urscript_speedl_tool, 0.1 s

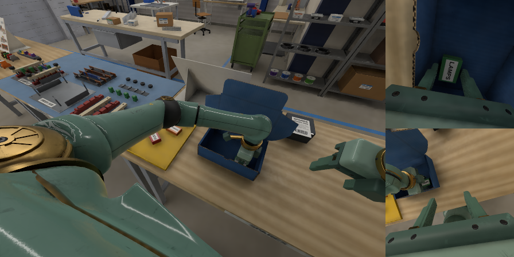R 306 303 140, 9 93 36, 83 13 -55, 60. L 204 546 314, 0 100 -1, 50 1 86, 50. Base. Head 36 48. Camera 1424, 0 74 67, 100 0 0

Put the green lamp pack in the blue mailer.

speedl(in_tool([0.000, 0.000, 0.000, 0.00, 0.00, 0.00]), a=5) # right
rq_move(116) # right
speedl(in_tool([0.000, 0.000, 0.000, 0.00, 0.00, 0.00]), a=5) # left
rq_move(141) # left
set_base([0.000, 0.000, 0.00])
set_head([0.00, 0.00])
